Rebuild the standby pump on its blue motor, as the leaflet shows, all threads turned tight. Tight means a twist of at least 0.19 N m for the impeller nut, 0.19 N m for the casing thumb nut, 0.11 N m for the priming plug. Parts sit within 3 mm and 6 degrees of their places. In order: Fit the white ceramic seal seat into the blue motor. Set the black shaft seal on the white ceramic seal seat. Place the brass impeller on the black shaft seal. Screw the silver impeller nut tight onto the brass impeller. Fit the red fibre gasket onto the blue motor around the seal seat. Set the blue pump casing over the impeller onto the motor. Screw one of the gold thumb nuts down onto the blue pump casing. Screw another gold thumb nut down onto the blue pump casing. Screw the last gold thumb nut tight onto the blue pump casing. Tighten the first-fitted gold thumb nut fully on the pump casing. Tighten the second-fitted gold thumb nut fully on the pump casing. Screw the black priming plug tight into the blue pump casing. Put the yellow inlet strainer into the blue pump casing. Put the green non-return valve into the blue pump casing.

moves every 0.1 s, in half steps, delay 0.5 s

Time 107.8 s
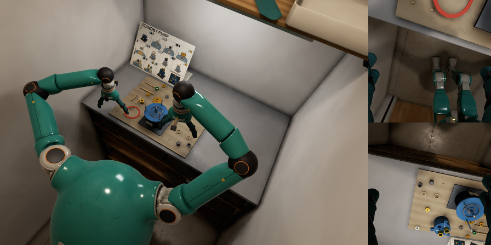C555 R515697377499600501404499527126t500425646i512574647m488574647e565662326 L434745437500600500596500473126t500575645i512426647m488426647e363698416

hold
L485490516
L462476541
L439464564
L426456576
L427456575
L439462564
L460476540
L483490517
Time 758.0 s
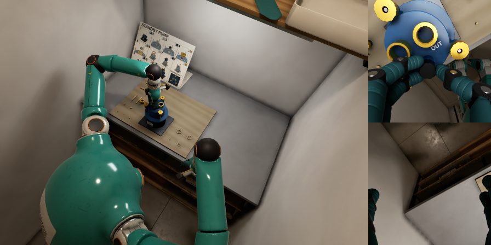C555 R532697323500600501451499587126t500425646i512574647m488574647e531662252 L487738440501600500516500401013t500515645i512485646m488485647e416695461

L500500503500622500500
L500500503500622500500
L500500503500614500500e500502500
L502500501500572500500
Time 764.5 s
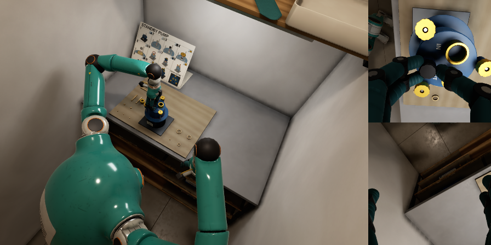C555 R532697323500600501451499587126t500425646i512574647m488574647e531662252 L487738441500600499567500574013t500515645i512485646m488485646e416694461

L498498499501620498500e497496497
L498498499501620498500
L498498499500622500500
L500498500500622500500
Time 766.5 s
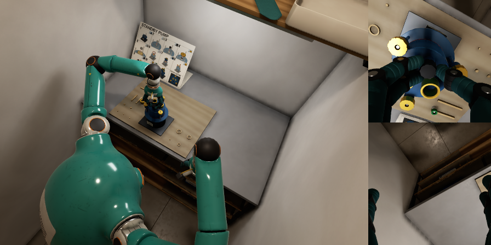C555 R532697323500600501451499587126t500425646i512574647m488574647e531662252 L486738441500600499401500515013t500516645i512485646m488486646e416696462

L500498500t500502500i500498500m500498500
Lt500503500i500496500m500496500
Lt500503500i500496500m500496500
hold
Lm500498500
L500500500500494500500
L501500498500456500500m500499500
L500498497500414500500t500501500
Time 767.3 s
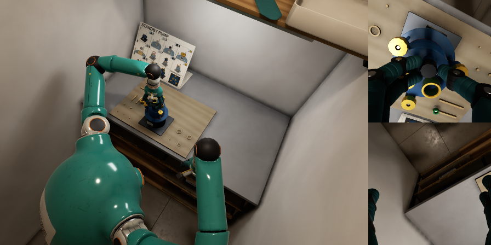C555 R532697323500600501451499587126t500425646i512574647m488574647e531662252 L487738441501600499401501515021t500520646i512481646m488482646e416696462

L500498497500392500500
L501500498500388500500e500492497
L501502498499390502500
L501500498500390500500
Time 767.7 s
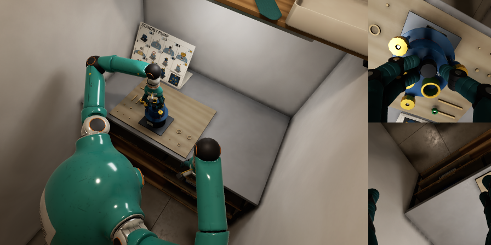C555 R532697323500600501451499587126t500425646i512574647m488574647e531662252 L487738441501600499400501510024t500521646i512480646m488480647e416696462

L501498498500388500500
L501500498500390500500
L502500501500390500500
L502500501500388500500
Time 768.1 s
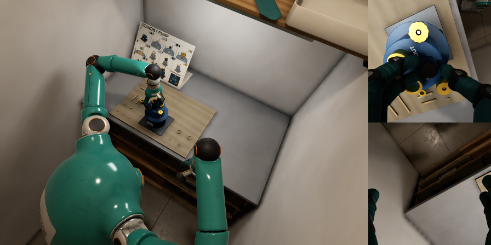C555 R532697323500600501451499587126t500425646i512574647m488574647e531662252 L487738440500600500429500430025t500522646i512480646m488480647e416695461

L502500501500390500500e498494499
L502500501500390500500
L502500501500390500500
L502500501498390499500
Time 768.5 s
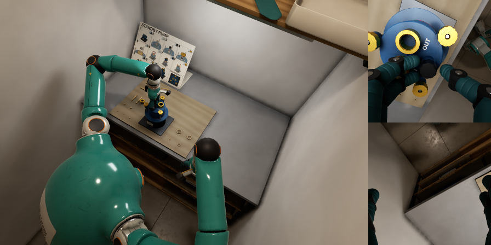C555 R532697323500600501451499587126t500425646i512574647m488574647e531662252 L487738440500600500503500400025t500522646i512480646m488480647e417695461

L502500501500390500500
L502502501500396500500t500495500i500504500m500504500
L500502500500434500500i500505500m500505500
L500500500500476500500t500494500m500505500
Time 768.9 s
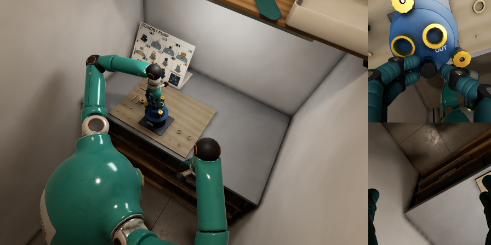C555 R532697323500600501451499587126t500425646i512574647m488574647e531662252 L487738440500600500575500434025t500522646i512480646m488480647e417695461

L500500500t500494500i500505500m500505500
Lt500499500i500501500m500501500
Lt500495497i500504498m500505498
Lt500490495i500508496m500509496
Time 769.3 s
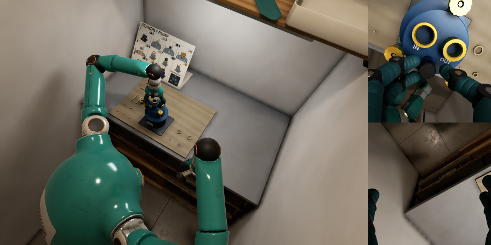C555 R532697323500600501451499587126t500425646i512574647m488574647e531662252 L488738440501600500600499493021t500520646i512481646m488481647e417695461

Lt500487494i500510496m500511496
L500500500500506500500m500510496
L500498500500536500500e498496499
L500498500500572500500
L498498499500590500500
L498498499500592500500
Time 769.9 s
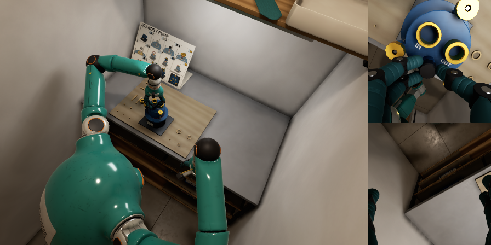C555 R532697323500600501451499587126t500425646i512574647m488574647e531662252 L488738440500600500600500498014t500516645i512484646m488485646e417695461

L498498499500592500500
L498498499500590500500e498496499
L498498499500590500500
L500498500501586498500
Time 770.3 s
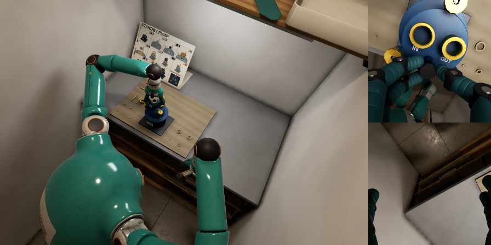C555 R532697323500600501451499587126t500425646i512574647m488574647e531662252 L488738440500600500593500463013t500515645i512485646m488485646e417695461

L500498500500556500500
hold
hold
hold
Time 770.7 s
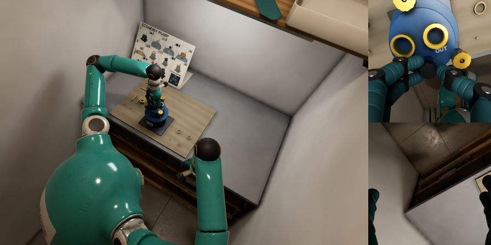C555 R532697323500600501451499587126t500425646i512574647m488574647e531662252 L487738440500600500550500413013t500515645i512485646m488485646e417695461

L500498500501546498500t500482492i500513495m500513495
L499498502501586498500t500479490i500515494m500516494
L499498502500566500500
Li500515494
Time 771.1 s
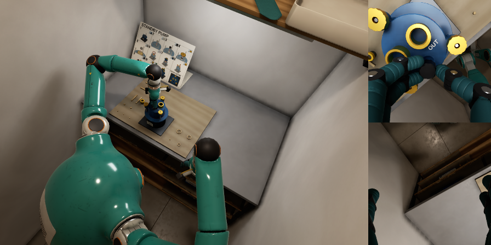C555 R532697323500600501451499587126t500425646i512574647m488574647e531662252 L487738440500600500519500402013t500515645i512485646m488485646e417695461

hold
hold
L502498501500548500500
L502498501500586500500
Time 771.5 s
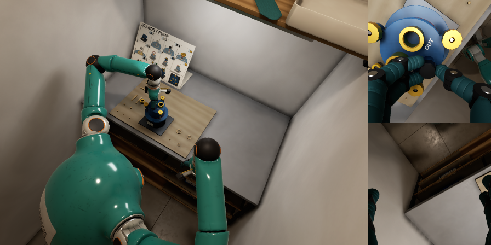C555 R532697323500600501451499587126t500425646i512574647m488574647e531662252 L487738440501600500489500401012t500515645i512485646m488486646e416695461

L503498500498566499500i500517493m500512494
L504498498498528499500
Li500519492m500509495
hold
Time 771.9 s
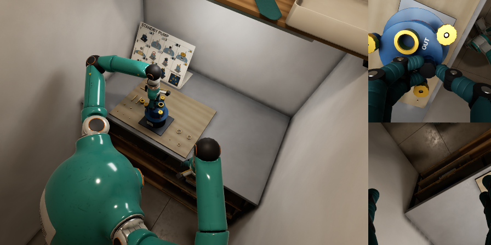C555 R532697323500600501451499587126t500425646i512574647m488574647e531662252 L487738440500600500475500403012t500515645i512485646m488487646e416696461

L505498497500508500500
L505498497501546498500e503498500
L506498499501580498500
L507498498500564500500i500520492m500507497
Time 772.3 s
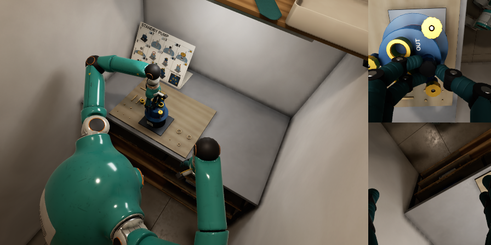C555 R532697324500600501451499587126t500425646i512574647m488574647e531662252 L486738440500600499441500419011t500515645i512484646m488490645e416696461

L507498495
Li500522491m500502499
L505498494498504499500
hold
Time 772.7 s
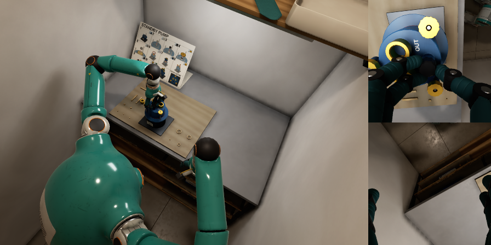C555 R532697324500600501451499587126t500425646i512574647m488574647e531662252 L486738441500600500425500434010t500514645i512483646m488491645e415696461

hold
Lt500485493i500517494m500501499
Lt500495498i500506498m500501500
Lt500501500i500499500m500499500
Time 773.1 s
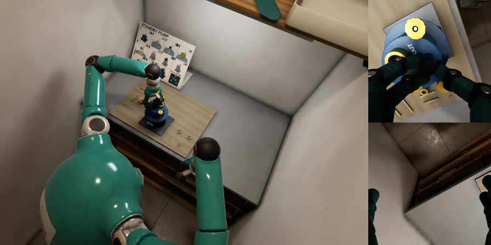C555 R532697324500600501451499587126t500425646i512574647m488574647e531662252 L486738441500600500414500449009t500514645i512483646m488494644e416696461

Lt500502500i500498500m500498500
L506498492500500500500t500503500i500497500m500496500
Lt500504500i500496500m500494500
Lt500505500i500496500m500486502
Li500499500m500483503
Li500501500m500484503
Lm500492501
L499498502m500500501
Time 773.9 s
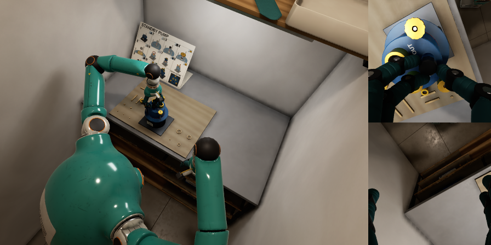C555 R532697324500600501451499587126t500425646i512574647m488574647e531662252 L486738441500600500413500450014t500517645i512479647m488493644e416696461

L499482502m500503500
L500468500
L500476500
L500492500
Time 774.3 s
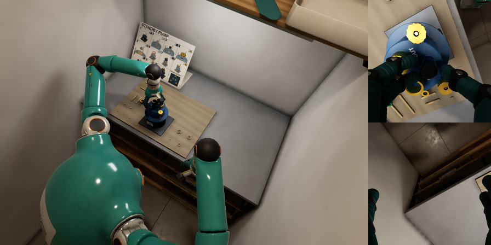C555 R532697323500600501451499587126t500425646i512574647m488574647e531662252 L487738440500600500413500450028t500522645i512478647m488476647e417696462

Lt500501501
hold
L496500505t500505500i500496500m500496500
L481496536500496500500
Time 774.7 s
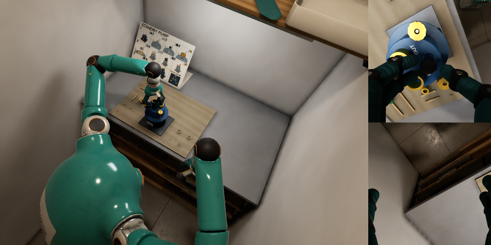C555 R532697323500600501451499587126t500425646i512574647m488574647e531662252 L487734440500600500413500450027t500522645i512478647m488478647e417695462

L463496568500492500500
L454516586498488499500
L451546589498488499500
L456576583500490500500
L464594571502492501500
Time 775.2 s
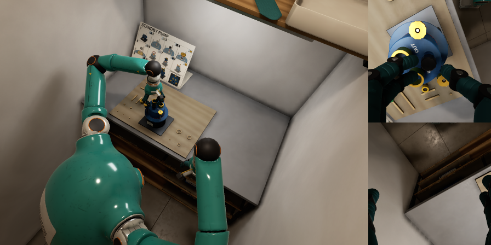C555 R532697323500600501451499587126t500425646i512574647m488574647e531662252 L486733441500600500413500450031t500525646i512477647m488476647e415695461

L467604566503492500500
L467602563501492498500
L471586556501492498500
L476568545
